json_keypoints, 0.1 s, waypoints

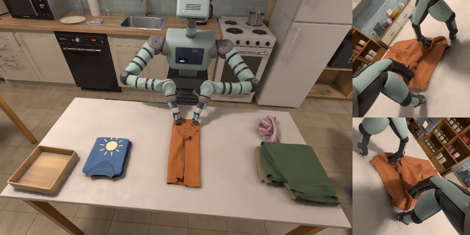R 517 -54 835, 8 3 -100, 92 37 9, 45, tips 12 10 105, 17 68 105, 3 68 105. L 508 69 837, 8 -3 -100, -94 34 -9, 45, tips 12 -11 105, 18 -68 105, 4 -68 105. Base. Camera 1299 -9 1610, -72 -4 -70, -8 100 2
{"right": {"points": [507.0, -57.9, 954.7, 486.5, -66.6, 832.3, 546.8, -42.0, 837.9], "thumb": [12.3, 10.3, 104.7], "index": [17.4, 68.3, 105.2], "middle": [3.1, 68.4, 105.4]}, "left": {"points": [498.0, 72.8, 956.2, 477.3, 79.8, 833.8, 538.3, 57.7, 839.6], "thumb": [12.3, -10.6, 104.5], "index": [17.8, -68.2, 105.2], "middle": [3.6, -68.4, 105.1]}, "base": [0.0, 0.0, 0.000]}

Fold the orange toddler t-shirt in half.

{"right": {"points": [507.7, -58.0, 953.0, 486.8, -66.7, 830.8, 546.9, -42.1, 836.1], "thumb": [12.4, 10.9, 104.7], "index": [17.3, 67.7, 105.2], "middle": [3.1, 67.5, 105.4]}, "left": {"points": [497.7, 73.8, 954.5, 477.7, 80.8, 832.0, 538.3, 58.5, 838.0], "thumb": [12.3, -11.5, 104.5], "index": [17.7, -67.6, 105.2], "middle": [3.6, -67.4, 105.1]}, "base": [-0.9, 0.0, 0.000]}
